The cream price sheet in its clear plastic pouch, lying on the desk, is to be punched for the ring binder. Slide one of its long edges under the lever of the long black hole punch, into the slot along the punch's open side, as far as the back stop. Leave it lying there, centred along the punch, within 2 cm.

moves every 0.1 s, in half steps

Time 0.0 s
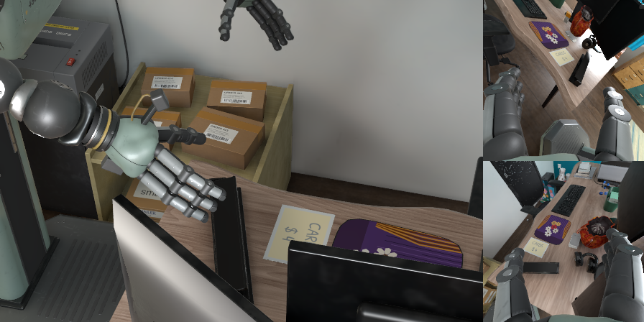C543 R481700456582556510515495401126t500425645i523574647m500574647r477574647e361615467 L502737598523548415419461456126t500576645i523426647m500426647r477426647e440685718

R497498500 L497498500
R497492500 L499492502
R497478500e503482500 L499478502e501482498
R499462502e504464498 L497462500e501464498
R499452502e503456500 L497452500e501456498
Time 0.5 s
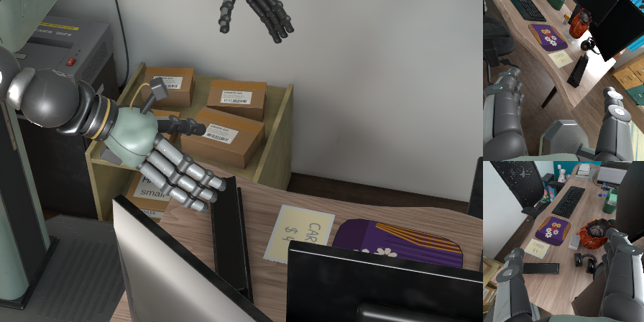C543 R481694457582556510515495401126t500425645i523574647m500574647r477574647e361611468 L502731598523548415419461456126t500576645i523426647m500426647r477426647e440681718

R497452500e500458500 L497452500e501460498
R497454500e501458498 L499456502e501458498
R497466500e507462492 L499468502e504460498
Re508482494
hold
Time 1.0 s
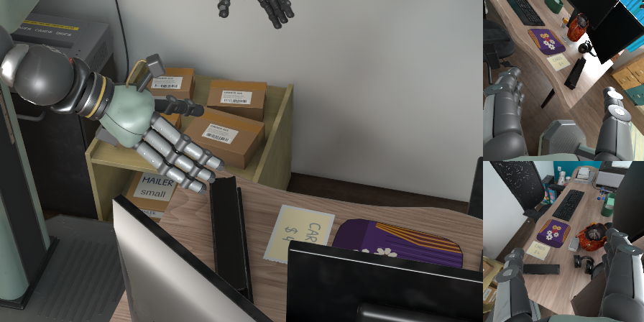C543 R481686456582557510515495401126t500425645i523574647m500574647r477574647e361601467 L502724598523548415419461456126t500576645i523426647m500426647r477426647e440672718

hold
hold
hold
hold
Re485520484
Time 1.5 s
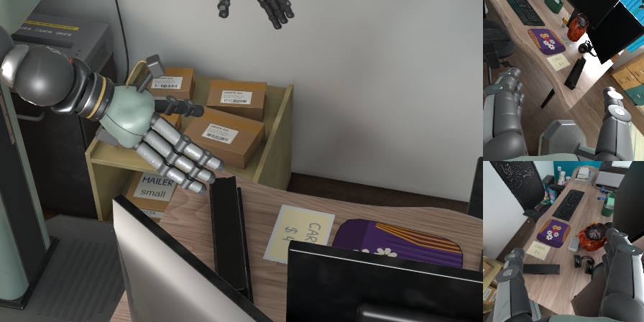C543 R481686456582557509515495401126t500425645i523574647m500574647r477574647e361601467 L502724598523548415419461456126t500576645i523426647m500426647r477426647e440672718

Re468540467
Re463550463
Re467550464
Re472554465
Re475556468
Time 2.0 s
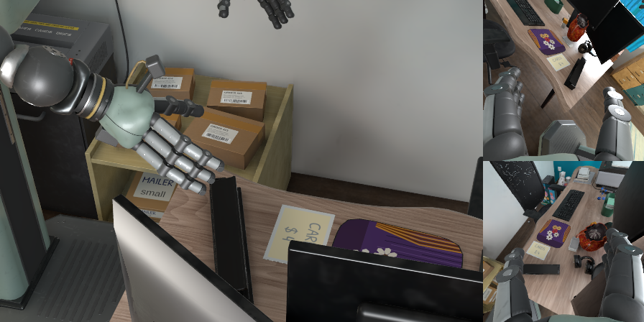C543 R481686456582556510515495401126t500425645i523574647m500574647r477574647e352614458 L502724598523548415419461456126t500576645i523426647m500426647r477426647e440672718

Re478558470
Re482560472
Re485560471
Re491560474
Re494560476
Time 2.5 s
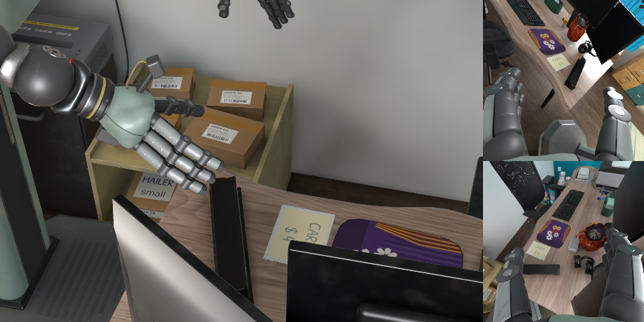C543 R481686456582556510515495401126t500425645i523574647m500574647r477574647e346630451 L502724598523548415419461456126t500576645i523426647m500426647r477426647e440672718

Re497558479
R499498504502502501500t500503500i500497500m500497500r500497500e502546483
R501502508507504501500t500506500i500494500m500494500r500494500e508522491
R505506512514510502500t500509500i500491500m500491500r500491500
R511512518526518504500t500507500i500496500m500496500r500496500
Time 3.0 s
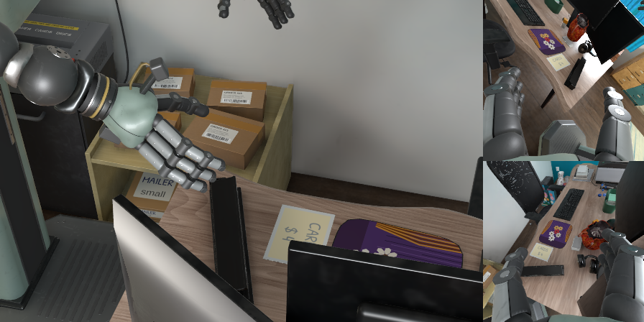C543 R482687458582556510510503401116t500432645i523566647m500566647r477566647e347639448 L502724598523548415419461456126t500576645i523426647m500426647r477426647e440672718

R516520524537526506500t500506502i500498501m500498501r500498501
R521526531546534508500t500497500i500500499m500500499r500500499
R524530536553540509500t500499499i500497499m500497499r500497499
R527534539557544510500t500502498i500497499m500497499r500497499
R527536539560548510500t500504499i500497500m500497500r500497500
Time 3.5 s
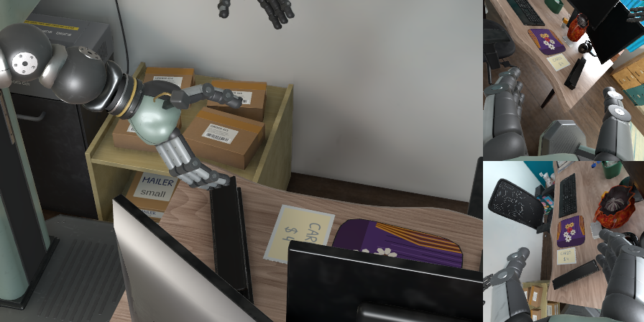C543 R489696467580559509474548416110t500434645i523563646m500563646r477563646e357654442 L502724598523548415419461456126t500576645i523426647m500426647r477426647e440672718

R527538536560548510500t500505501i500497501m500497501r500497501
R526538538559548508500t500515503i500491502m500491502r500491502
R526538538557548507500t500501500i500500499m500500499r500500499
R524540536559550508500t500504500i500498500m500498500r500498500
R524540534556550508500t500494498i500504499m500504499r500504499
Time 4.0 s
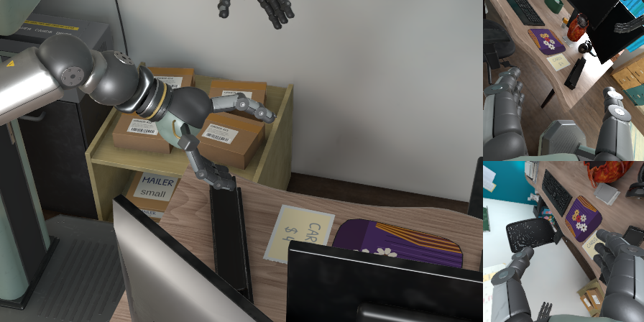C543 R497707476579561506442577474100t500441646i523559647m500559647r477559647e373679441 L502724598523548415419461456126t500576645i523426647m500426647r477426647e440672718

R524540531554552507500e556554514
R524542531556552506500t500496499
R522544530554554504500
R521546528549554505500
R520546525546554502500
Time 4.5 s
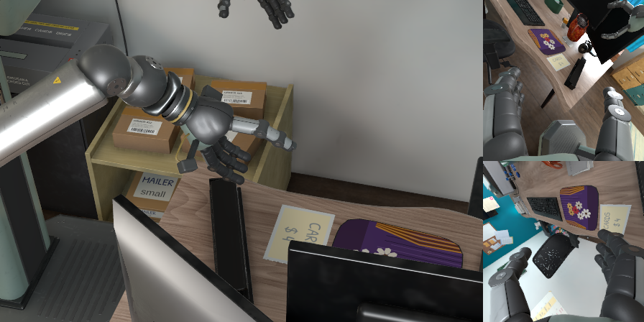C543 R504719484577564498442570542106t500437645i523561647m500561647r477561647e387693446 L502724598523548415419461456126t500576645i523426647m500426647r477426647e440672718

R520548525544556501500
R520548525543558500500
R522548524542558497500
R519550524542558494500
R517550523541558493500
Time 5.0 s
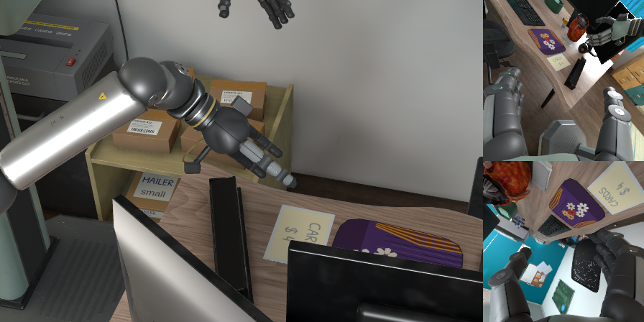C543 R510733490573566484480543588106t500437645i523561647m500561647r477561647e399707456 L502724598523548415419461456126t500576645i523426647m500426647r477426647e440672718

R518550526540558490500e524566558
R518550526542556488500e512568560
R515550526546556487500
R515548526548556484500
R513546527550554485500
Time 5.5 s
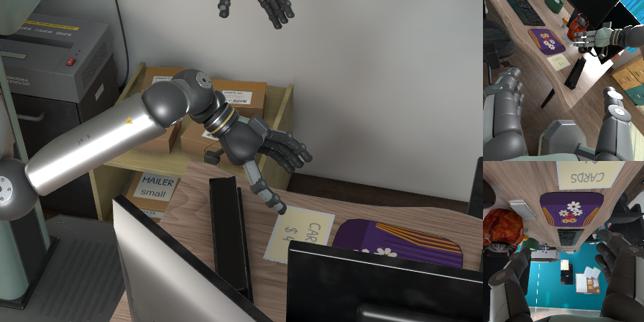C543 R515747497569567474534501594106t500437645i523561647m500561647r477561647e401723470 L502724598523548415419461456126t500576645i523426647m500426647r477426647e440672718

R514542530556554487500
R514530533557552491500
R514526533558554497500
R514524533556554503500
R514522533553556509500
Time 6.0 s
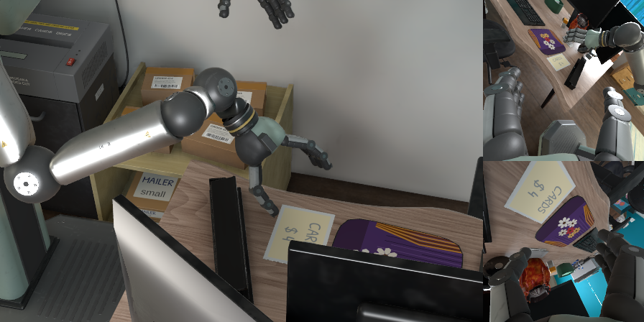C543 R519756506559578480574458553106t500437645i523561647m500561647r477561647e404738494 L502724598523548415419461456126t500576645i523426647m500426647r477426647e440672718

R512522532552558513500
R512524532550558519500
R514528530547560525500
R514532530542560531500
R513546525533550536500
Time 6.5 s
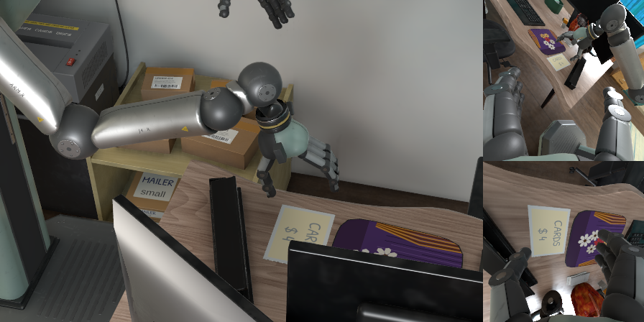C543 R523766515530595493594469487106t500437645i523561647m500561647r477561647e419737521 L502724598523548415419461456126t500576645i523426647m500426647r477426647e440672718

R510566516523536541500
R505574507514520539500
R502568501506508526500
R498554499501502517500
R496536499499500510500
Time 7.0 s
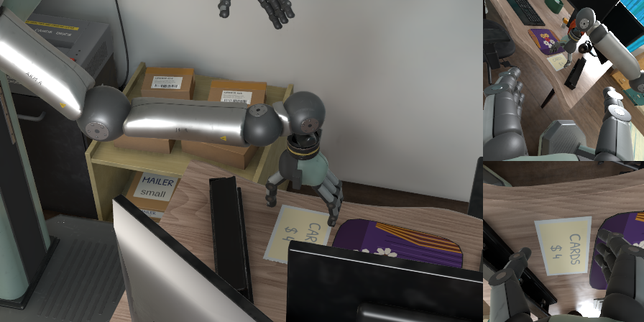C543 R524783516502600500596498472106t500437645i523561647m500561647r477561647e432727522 L502724598523548415419461456126t500576645i523426647m500426647r477426647e440672718

R497518497
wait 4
R497498500
hold
hold
R497496500
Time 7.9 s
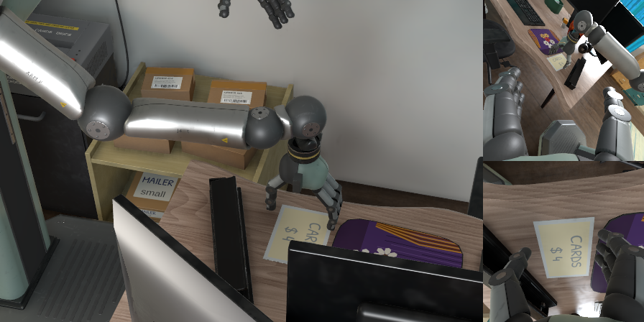C543 R524785516502600499596498472106t500437645i523561647m500561647r477561647e433726521 L502724598523548415419461456126t500576645i523426647m500426647r477426647e440672718

hold
hold
hold
R494506498
R494516498
R494522498
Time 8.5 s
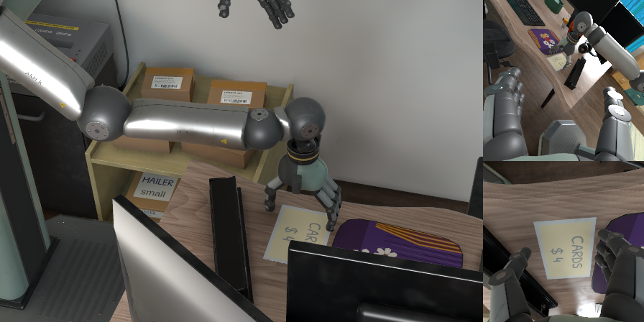C543 R523787516502600500596498472106t500437645i523561647m500561647r477561647e432727521 L502724598523548415419461456126t500576645i523426647m500426647r477426647e440672718

R497522497
R497518500
R499510502
R497504500
hold
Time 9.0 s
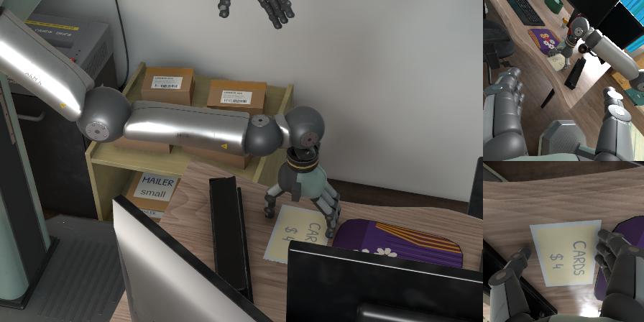C543 R523791516502600499596498472106t500437645i523561647m500561647r477561647e432727520 L502724598523548415419461456126t500576645i523426647m500426647r477426647e440672718

hold
hold
hold
R497498497
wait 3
R498502499
R498504499
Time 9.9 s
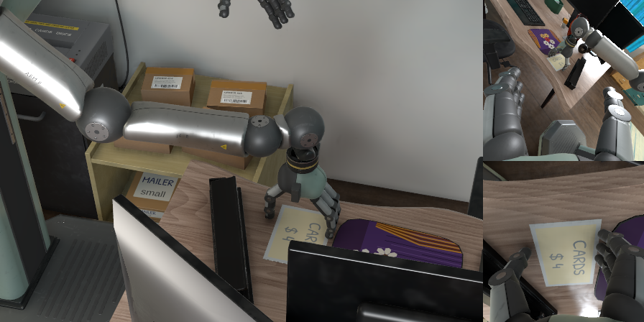C543 R523791516502600499596498472106t500437645i523561647m500561647r477561647e432727520 L502724598523548415419461456126t500576645i523426647m500426647r477426647e440672718

R498502499
hold
hold
R496502499
R496506499
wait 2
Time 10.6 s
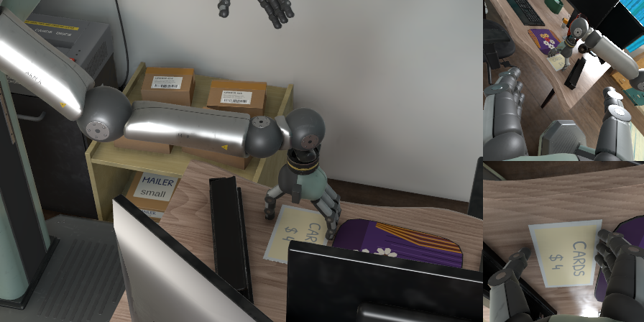C543 R523792516502600500596498472107t500436645i523561647m500561647r477561647e433726520 L502724598523548415419461456126t500576645i523426647m500426647r477426647e440672718

R496506499500500500500t500501500
hold
R496508499500500500500
hold
hold
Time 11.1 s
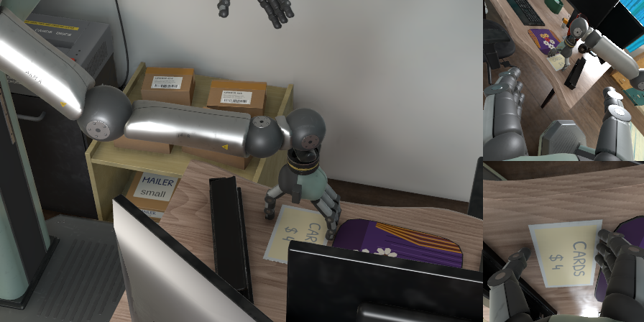C543 R523792516501600500596499472107t500436645i523561646m500561646r477561646e433726520 L502724598523548415419461456126t500576645i523426647m500426647r477426647e440672718

Rt500503500i500498500m500498500r500498500
Rt500506500i500494500m500494500r500494500
Rt500510500i500491500m500491500r500491500
R496506499t500513500i500488500m500488500r500488500
Rt500512501i500487501m500487501r500487501
Rt500510501i500488501m500488501r500488501
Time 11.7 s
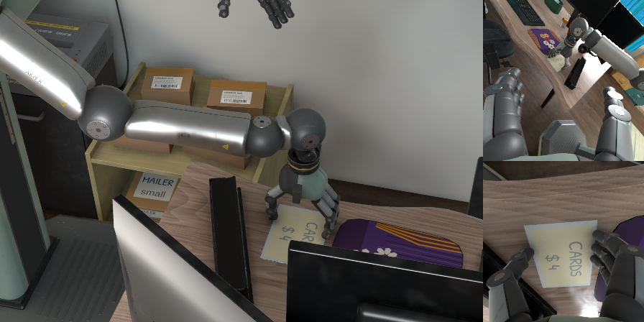C543 R524792516501600500596498472090t500443644i523551646m500551646r477551646e433726520 L502724598523548415419461456126t500576645i523426647m500426647r477426647e440672718

Rt500508501i500494501m500494501r500494501
Rt500509500i500495500m500495500r500495500
Rt500500501i500499500m500499500r500499500
Rt500503501i500497500m500497500r500497500
Rt500507501i500495500m500495500r500495500
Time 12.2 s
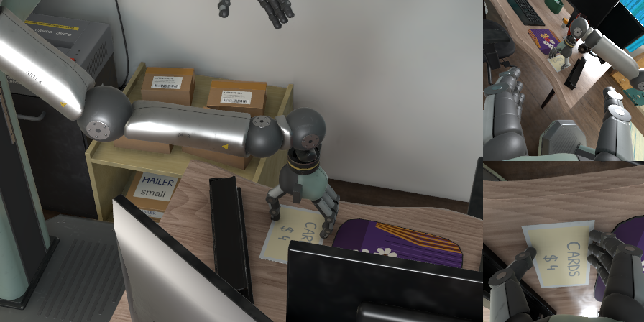C543 R524792516502600499596498472084t500446645i523548647m500548647r477548647e433726520 L502724598523548415419461456126t500576645i523426647m500426647r477426647e440672718

hold
hold
R493502499
R493494499
R493484499
R496474499
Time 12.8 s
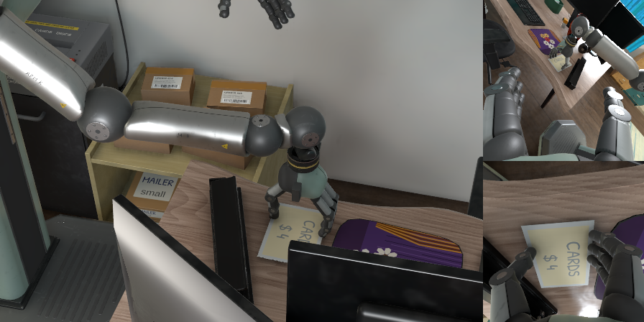C543 R523790516501600500596499472084t500446645i523547647m500547647r477547647e433726520 L502724598523548415419461456126t500576645i523426647m500426647r477426647e440672718

R491466495500488500500
R487464491500476497500
R480476486500466497500
R476490485500462500500
R482500487499470502500
